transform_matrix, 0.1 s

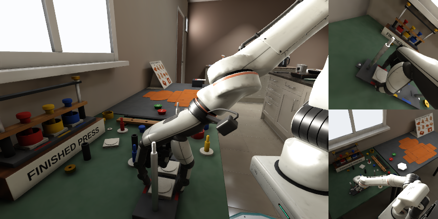R 528 133 35, 2 4 -100, 98 -21 1, 41, tips 21 23 176, 21 108 178, 9 62 97, -15 59 85, -31 57 77. Base. Camera 509 453 337, 4 -94 -33, -100 -4 0
matrix: 0.211 0.977 0.020 0.528 0.977 -0.211 0.040 0.133 0.044 0.011 -0.999 0.035; gripper: 0.041; thumb: 0.021 0.023 0.176; index: 0.021 0.108 0.178; middle: 0.009 0.062 0.097; ring: -0.015 0.059 0.085; little: -0.031 0.057 0.077
base: 0.000 0.000 0.000

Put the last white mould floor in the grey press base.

matrix: 0.211 0.977 0.020 0.528 0.977 -0.211 0.040 0.133 0.044 0.011 -0.999 0.037; index: 0.021 0.109 0.178; middle: 0.009 0.062 0.104; ring: -0.015 0.059 0.088; little: -0.031 0.058 0.081
